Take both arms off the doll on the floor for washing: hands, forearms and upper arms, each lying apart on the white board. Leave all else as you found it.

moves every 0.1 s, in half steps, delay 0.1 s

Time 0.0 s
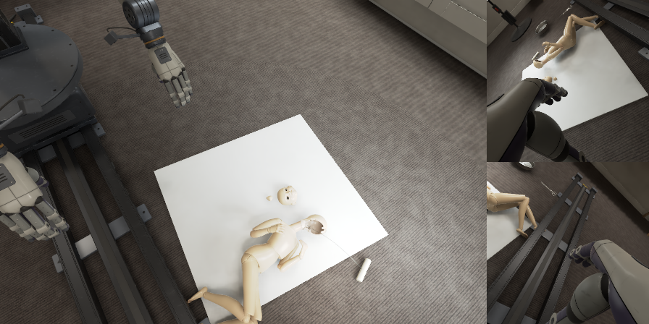C560 R404634302500600500556500417096t515488623i521606624m504606625r487607622l472604602e327532333 L448658403500600500444500583096t515512623i521394624m504394625r487393622l472396602e393563475

hold
Lm500502500
Li498500500m500519499r500511501l500502501
Li496500500m500544485r500542494l502524507
Li495500500m501555462r502563467l506554496
Lm502540457r503550448l507561468
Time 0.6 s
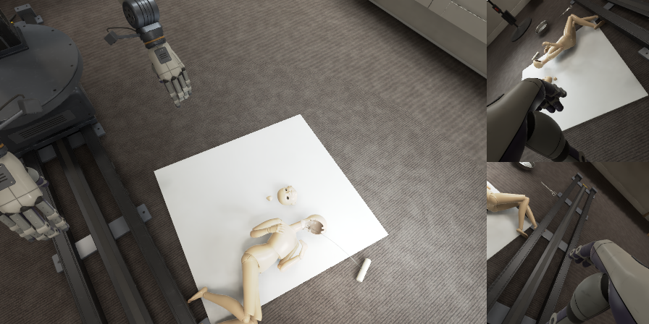C560 R404634302500600500556500417096t515488623i521606624m504606625r487607622l472604602e327532333 L448658403500600500444500583085t515512623i518395624m504429617r487424620l473412608e393563475

Li498500500m502517470l504536454
Lm501504488l502510464
Lm500501494l500500487
Lm500500495r500499495l500500495
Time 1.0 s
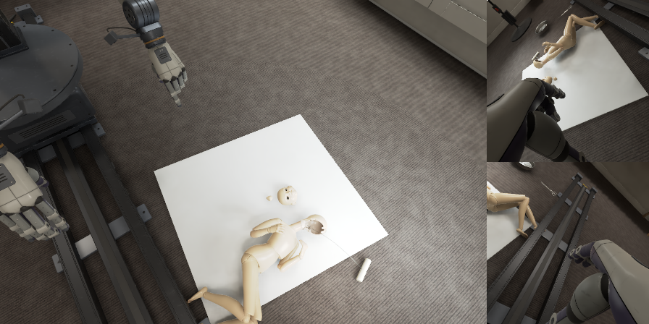C560 R404634302500600500556500417096t515488623i521606624m504606625r487607622l472604602e327532333 L448658403500600500444500583072t515512623i515395624m506457579r490461571l479461563e393563475

Rm500498500
Ri498500500m500481499r500489501l500498501 Lr500500498
Ri496500500m500456485r500458494l502476507 Lr500500499
Ri495500500m502445462r502437467l506446496
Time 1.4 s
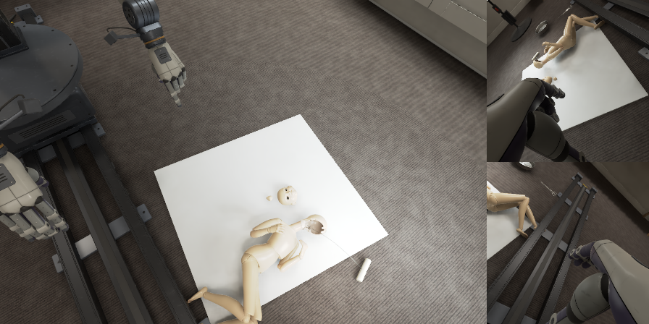C560 R404634302500600500556500417096t515488623i520606624m504593625r487599622l472602603e327532333 L448658403500600500444500583072t515512623i515394624m506456574r490460567l478461560e393563475

Rm502460457r503450448l507439468
Ri498500500m502483470l505462455
Rl501489465
Rm500499494l500500486
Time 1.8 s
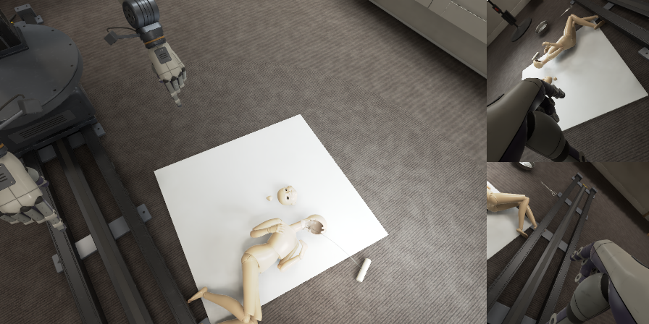C560 R404634302500600500556500417071t515488623i516605624m506544580r490539572l479537570e327532333 L448658403500600500444500583072t515512623i515394624m506456574r490460566l478461560e393563475

Rm500500495r500500498l501500496
Rr500501496l501501497 B502500501
Rl500501497 B506500505
Rl500501498 B513500509
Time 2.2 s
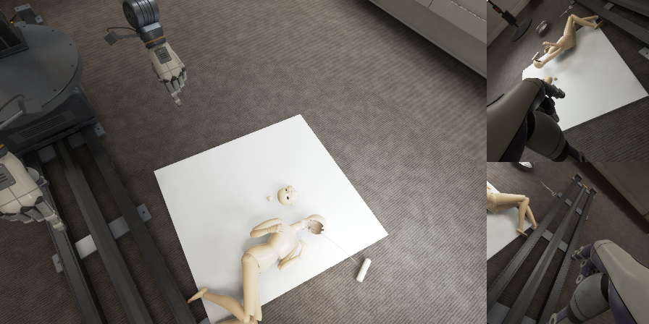C560 R404634302500600500556500417072t515488623i515605624m506544575r490540568l479538561e327532332 L448658403500600500444500583072t515512623i515394624m506456574r490460566l478461560e393563475

Rr500500499 B521500514
B528500519
B534500524
B540499528
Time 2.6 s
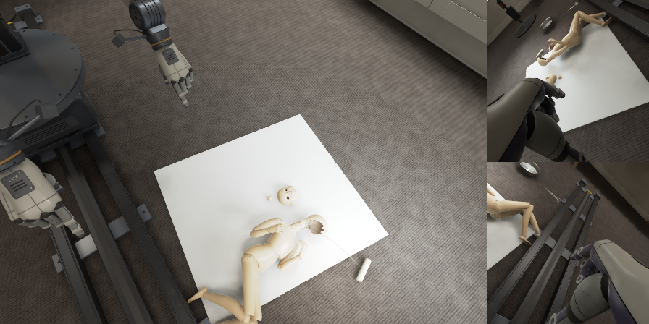C560 R415634299500600500559500420072t515488623i515605624m506544574r490540567l479539560e335532327 L454658401500600500440500580072t515512623i515394624m506456574r490460566l478461560e395563472

B546497531
B552496534
B558495538
B561493541
